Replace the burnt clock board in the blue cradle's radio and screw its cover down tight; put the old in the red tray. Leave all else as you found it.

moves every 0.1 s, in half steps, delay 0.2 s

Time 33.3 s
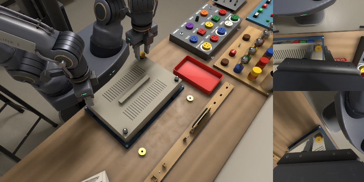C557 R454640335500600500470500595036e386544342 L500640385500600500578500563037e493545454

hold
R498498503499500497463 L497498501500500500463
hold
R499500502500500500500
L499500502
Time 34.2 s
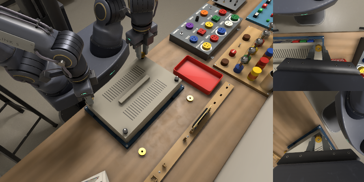C557 R454640335500600500464500593023e385544342 L500640385500600500573500568023e493545454

R499500502500382500500 L499500502500380500500
R499500502500378500500 L499500502500378500500
R499500502500380500500 L499500502500380500500
R499500502500378500500 L499500502500378500500
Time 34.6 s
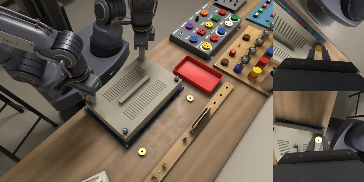C557 R454640335500600500403501524023e385544341 L500640385500600500486500599022e492545454

R499500502500380500500 L499500502500380500500
R499500502499382502500 L499500502500382500500
R499500502499382502500 L499500502500382500500
R499500502500378500500 L499500502500378500500
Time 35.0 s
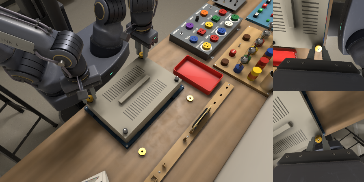C557 R454639335500600500414500448023e385544341 L500640385500600500420500560022e492545454

R499500502500378500500 L499500502500378500500
R499500502500380500500 L499500502500382500500
R499500502500380500500 L499500502500378500500
R499500502500380500500 L499500502500378500500
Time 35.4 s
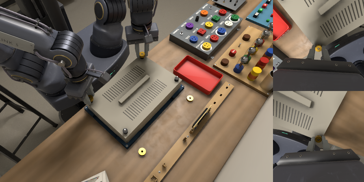C557 R454639335500600500487500401023e385544341 L500640385500600500403500475022e491545454

R499500502500378500500 L499500502499380502500
R499500502500380500500 L499500502499380502500
R499500502500380500500 L499500502500378500500
R499500502500380500500 L499500502500380500500
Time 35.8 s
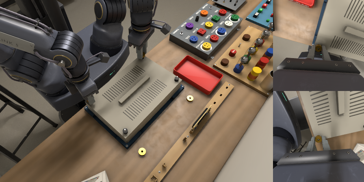C557 R454639335500600500570500429023e385544341 L500640385500600500460500408022e491545454

R499500502500378500500 L499500502500378500500
R499500502500382500500 L499500502500382500500
R499500502500378500500 L499500502500380500500
R499500502500380500500 L499500502500380500500
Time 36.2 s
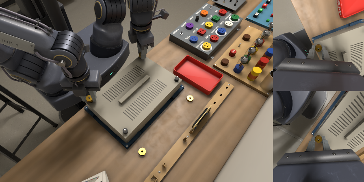C557 R454639335500600500600500510023e385544340 L500640385500600500547500412022e490545453

R499500502500388500510 L499500502500388500510
R499500502500428500506 L499500502500428500507
R499500502500474500500
hold
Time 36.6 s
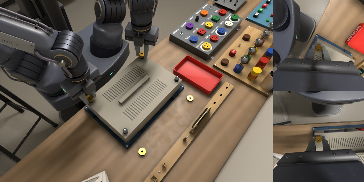C557 R454639335500600500558500582030e385544340 L500640385500600500597500477025e490544453

R499498502
hold
R499498502500508500500 L499498502500508500500
R499498502500550500500 L499498502500548500500
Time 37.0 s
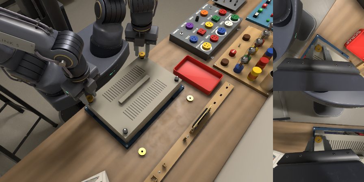C557 R454639335500600500556500583029e385544340 L500640385500600500598500478029e490544453

R499500502500594500500 L500498500498594499500
R499500502498614499500 L500500500498616499500
R497500501498620499500 L499500502500620500500
R498498499500622500500 L497500501500622500500
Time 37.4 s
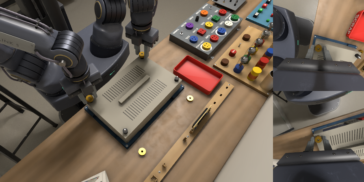C557 R454639335500600500587500549029e385544340 L500639385500600500578499437029e490544453

R500498500500620500500 L497498501500620500500
R499500502500622500500 L499498502500622500500
R499500502500622500500 L499498502500620500500
R499498502500620500500 L499500502500620500500
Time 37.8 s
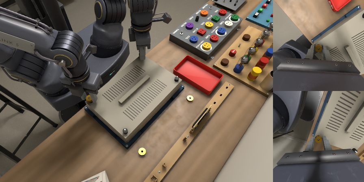C557 R454639335500600500588500452029e385544340 L500640385500600500488500401029e490545454

R499498502500618500500 L499500502500618500500
R499500502500620500500 L499500502500620500500
R499500502500620500500 L499498502500620500500
R497500501500618500500 L500498500498618499500
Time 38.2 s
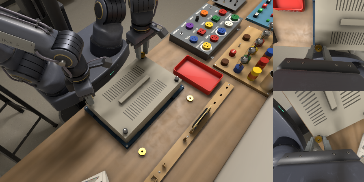C557 R454639335500600500527500404029e385544341 L500640385500600500421499439029e491545454

R497498501500620500500 L498500499498620499500
R499498502500620500500 L497500501501620498500
R500500500500622500500 L499500502501622498500
R499500502500618500500 L499498502498618499500
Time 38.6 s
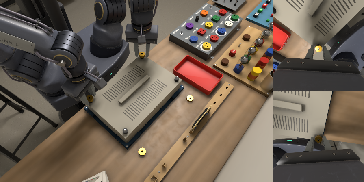C557 R454639335500600500442500419029e385544341 L500640385500600500403500524029e491545454

R499498502498618499500 L499498502500618500500
R499498502498618499500 L499498502500618500500
R499500502500622500500 L499500502500622500500
R499500502500618500500 L499500502498618499500
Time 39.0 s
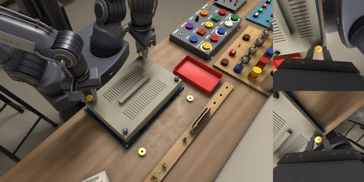C557 R454639335500600499400500495029e385544341 L500640385500600500458500591029e491545454

R499498502500618500500 L499500502498618499500
R497498501500622500500 L499498502500622500500
R497500501500612500490 L499498502500612500490
R499500502498570499500 L500498500500570500500
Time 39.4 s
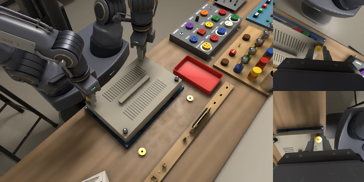C557 R454639335500600500433500574029e385544341 L500640385500600500544500590029e492545454

R499498502498526499500 L499500502500526500500
L497500501
hold
hold
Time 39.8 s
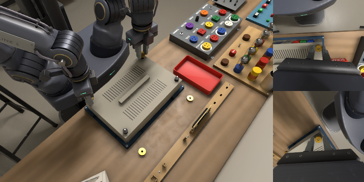C557 R454639335500600499470501595029e385544341 L500640385500600500577500563023e492545454

R499500502 L499500502498500499494
hold
R499500502500500500493 L499500502500500500500
R499500502500500500504
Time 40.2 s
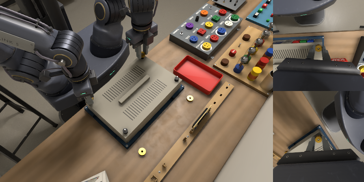C557 R454639335500600499470501595024e385544341 L500640385500600499577500563023e492545454

hold
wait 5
R499500502500450500500 L499500502500450500500
R499500502500400500500 L499500502500400500500
R499500502500384500500 L499500502500382500500
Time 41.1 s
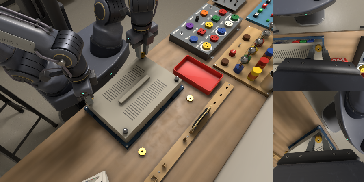C557 R454639335500600499470501595024e385544341 L500640385500600500577500563023e492545454

R499500502502380501500 L499500502500380500500
R499500502502380501500 L499500502500380500500
R499500502500380500500 L499500502500380500500
R499500502500380500500 L499500502500380500500
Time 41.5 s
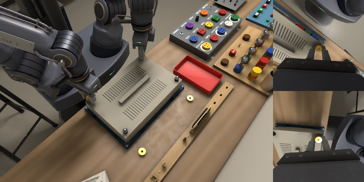C557 R454639335500600500410500544024e385544341 L500640385500600500508500600023e491545454

R499500502500380500500 L499500502500382500500
R499500502500378500500 L499500502499378502500
R499500502500380500500 L499500502499378502500
R499500502500382500500 L499500502502382501500
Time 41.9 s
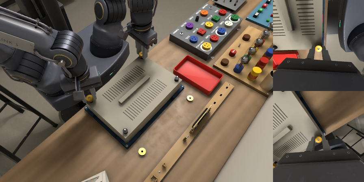C557 R454639335500600500409500458024e385544341 L500639385500600500427501569023e491545454

R499500502500382500500 L497500501502382501500
R499500502500382500500 L499500502500382500500
R499500502500378500500 L500500500500378500500
R499500502500378500500 L500500500500378500500
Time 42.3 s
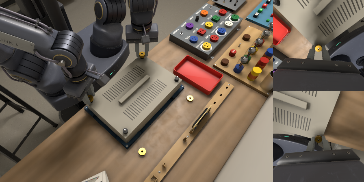C557 R454639335500600500476500403024e385544341 L500639385500600500401500486023e491545454

R499500502500378500500 L500500500500378500500
R499500502500378500500 L500500500500378500500
R499500502500378500500 L499500502500378500500
R499500502500380500500 L499500502500380500500
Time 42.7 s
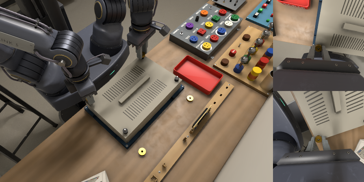C557 R454639335500600500561500421024e385544340 L500639385500600500449500414022e490545453

R499500502500382500500 L499500502500382500500
R499500502500382500500 L499500502500382500500
R499500502500380500500 L499500502500380500500
R499500502500378500500 L499500502500378500500
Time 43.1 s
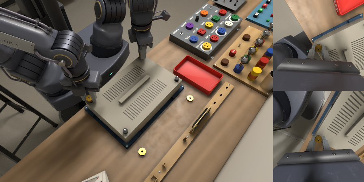C557 R454639335500600500600500509024e385544340 L500639385500600500546500411022e490544453

R499500502500390500510 L499500502500390500510
R499500502500430500505 L499500502500430500507
R499500502500472500500
L499500502500496500500
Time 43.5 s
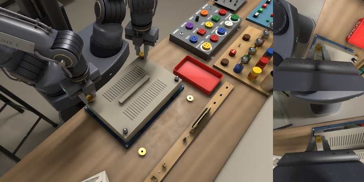C557 R454639335500600500566500575024e385545340 L500639385500600500594500467022e490544453

hold
hold
R500498500500508500500 L499498502500508500500
R500498500500550500500 L499498502500550500500
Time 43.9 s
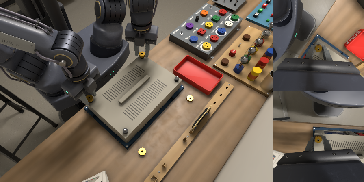C557 R454639335500600500556500583029e385545340 L500639385500600500598500479029e490544453

R499500502500596500500 L500498500500594500500
R497500501498616499500 L498498499500616500500
R497498501498618499500 L499500502500620500500
R499498502500620500500 L499500502500620500500
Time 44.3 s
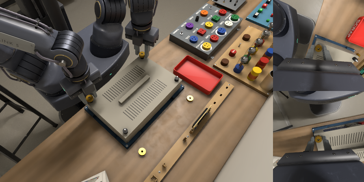C557 R454639335500600500582500557029e385545340 L500639385500600500584500446029e490544453

R499500502500620500500 L499500502500620500500
R499500502500620500500 L499498502500620500500
R499498502500620500500 L499498502500620500500
R499498502500620500500 L497498501500620500500
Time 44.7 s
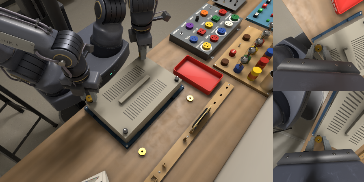C557 R454639335500600500596500472029e385544340 L500639385500600500510500401029e490544453

R499500502500620500500 L497500501500620500500
R499500502500622500500 L499500502500622500500
R499500502500622500500 L499500502500620500500
R497498501500620500500 L499498502500620500500
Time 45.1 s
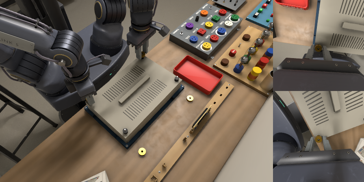C557 R454639335500600500528500404029e385544340 L500639385500600500421500438029e491545454

R497498501500618500500 L499498502500618500500
R499498502500620500500 L499500502500620500500
R500500500500620500500 L499500502500620500500
R500500500500620500500 L499500502498622499500
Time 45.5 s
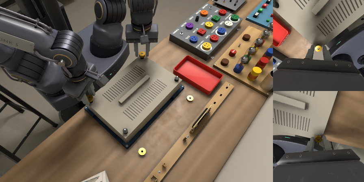C557 R454639335500600500451500413029e385544341 L500639385500600500401500512029e491545454

R499500502500620500500 L500498500498620499500
R499498502498620499500 L499498502500618500500
R499498502498618499500 L497498501500618500500
R497500501500620500500 L497500501500620500500
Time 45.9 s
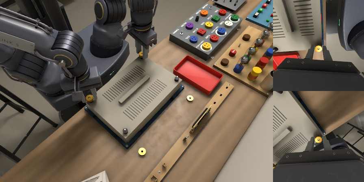C557 R454639335500600500400500494029e385544341 L500639385500600500457500590029e491545454

R497500501500612500491 L500500500498612499490e509502501
R499498502500570500500 L500500500498572499500
R499498502500526500500 L499498502500526500500
hold
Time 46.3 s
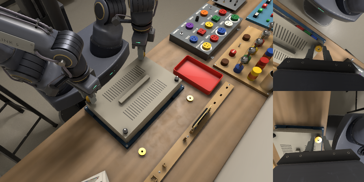C557 R454639335500600500428500570029e385544341 L500639385500600499538501593029e492545454

R499500502500500500493
hold
L499500502
L499500502500500500494
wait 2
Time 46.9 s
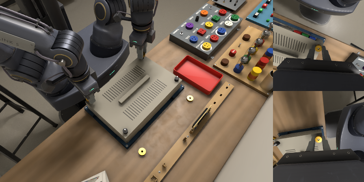C557 R454639335500600500432500573023e385544341 L500639385500600500542500591023e492545454

R499500502500450500500 L499500502500450500500
R499500502500400500500 L499500502500400500500
R499500502500380500500 L499500502500380500500
R499500502500380500500 L499500502500380500500
R499500502500380500500 L499500502500380500500
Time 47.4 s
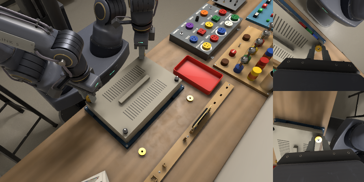C557 R454639335500600500406500534023e385544341 L500639385500600500497500600023e492545454

R499500502500380500500 L499500502500380500500
R499500502500380500500 L499500502500380500500
R499500502500380500500 L499500502500380500500
R499500502500378500500 L499500502500378500500
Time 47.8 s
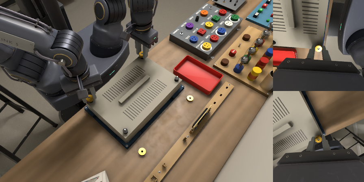C557 R454639335500600499414500448023e385544341 L500639385500600500420500560023e492545454

R499500502500380500500 L499500502500380500500
R499500502500382500500 L499500502500382500500
R499500502500382500500 L499500502499382502500
R499500502500382500500 L499500502499382502500
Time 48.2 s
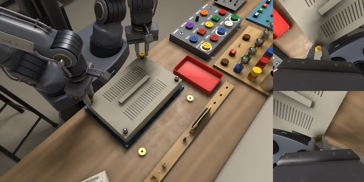C557 R454639335500600500488500401023e385544340 L500639385500600500403500474023e491545454

R499500502499380502500 L499500502500380500500
R499500502499378502500 L499500502500378500500
R499500502500378500500 L499500502500378500500
R499500502500380500500 L499500502500380500500
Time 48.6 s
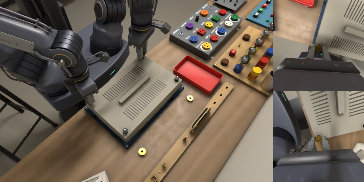C557 R454639335500600499570500429023e385544340 L500639385500600500460500408023e491545454

R499500502500380500500 L499500502500380500500
R499500502500382500500 L499500502499382502500
R499500502500382500500 L499500502499382502500
R499500502500382500500 L499500502500382500500
